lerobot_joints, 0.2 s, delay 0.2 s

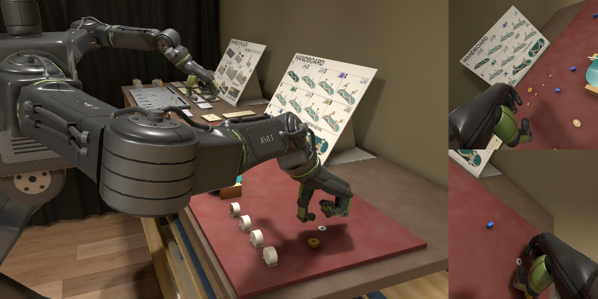R joints 82 68 -94 105 57 -53 50, 521 -325 32, -1 0 -100, 100 0 -1, 13, tips 17 28 106, 18 67 108, 6 44 74, -10 40 66, -21 39 60. L joints 121 74 -120 115 82 -51 25, 470 304 131, 0 0 -100, -94 33 0, 16, tips 17 -25 106, 17 -69 108, 6 -43 74, -10 -40 66, -21 -39 60. Torso joints 402. Base. Camera 136 -851 425, 31 88 -36, 94 -34 -1
{"right_j1.pos": 82.1, "right_j2.pos": 67.7, "right_j3.pos": -93.6, "right_j4.pos": 105.5, "right_j5.pos": 56.7, "right_j6.pos": -53.1, "right_j7.pos": 49.6, "right_grip.pos": 13, "right_thumb_x.pos": 17.0, "right_thumb_y.pos": 27.6, "right_thumb_z.pos": 106.4, "right_index_x.pos": 17.5, "right_index_y.pos": 66.6, "right_index_z.pos": 108.0, "right_middle_x.pos": 6.0, "right_middle_y.pos": 44.0, "right_middle_z.pos": 73.7, "right_ring_x.pos": -9.8, "right_ring_y.pos": 40.1, "right_ring_z.pos": 66.0, "right_little_x.pos": -21.0, "right_little_y.pos": 39.4, "right_little_z.pos": 59.9, "left_j1.pos": 120.5, "left_j2.pos": 74.2, "left_j3.pos": -120.1, "left_j4.pos": 115.2, "left_j5.pos": 82.3, "left_j6.pos": -51.4, "left_j7.pos": 24.9, "left_grip.pos": 17, "left_thumb_x.pos": 16.6, "left_thumb_y.pos": -24.8, "left_thumb_z.pos": 106.4, "left_index_x.pos": 16.8, "left_index_y.pos": -69.4, "left_index_z.pos": 108.2, "left_middle_x.pos": 6.2, "left_middle_y.pos": -43.1, "left_middle_z.pos": 74.2, "left_ring_x.pos": -10.0, "left_ring_y.pos": -40.2, "left_ring_z.pos": 66.1, "left_little_x.pos": -21.3, "left_little_y.pos": -39.2, "left_little_z.pos": 59.8, "t1.pos": 401.7, "forward.pos": 0.0, "left.pos": 0.0, "turn_left.pos": 0.0}

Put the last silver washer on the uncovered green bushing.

{"right_j1.pos": 81.3, "right_j2.pos": 66.0, "right_j3.pos": -96.5, "right_j4.pos": 102.7, "right_j5.pos": 54.9, "right_j6.pos": -49.7, "right_j7.pos": 51.0, "right_grip.pos": 6, "right_thumb_x.pos": 17.0, "right_thumb_y.pos": 32.6, "right_thumb_z.pos": 106.4, "right_index_x.pos": 17.5, "right_index_y.pos": 61.5, "right_index_z.pos": 108.0, "right_middle_x.pos": 6.0, "right_middle_y.pos": 44.2, "right_middle_z.pos": 73.0, "right_ring_x.pos": -9.8, "right_ring_y.pos": 40.0, "right_ring_z.pos": 65.7, "right_little_x.pos": -21.6, "right_little_y.pos": 39.5, "right_little_z.pos": 59.3, "left_j1.pos": 120.6, "left_j2.pos": 74.3, "left_j3.pos": -120.0, "left_j4.pos": 115.2, "left_j5.pos": 82.3, "left_j6.pos": -51.5, "left_j7.pos": 24.9, "left_grip.pos": 17, "left_thumb_x.pos": 16.6, "left_thumb_y.pos": -24.6, "left_thumb_z.pos": 106.4, "left_index_x.pos": 16.4, "left_index_y.pos": -69.4, "left_index_z.pos": 108.1, "left_middle_x.pos": 6.2, "left_middle_y.pos": -43.3, "left_middle_z.pos": 73.7, "left_ring_x.pos": -10.0, "left_ring_y.pos": -40.2, "left_ring_z.pos": 66.1, "left_little_x.pos": -20.9, "left_little_y.pos": -39.2, "left_little_z.pos": 59.7, "t1.pos": 401.3, "forward.pos": 0.1, "left.pos": 0.0, "turn_left.pos": 0.0}
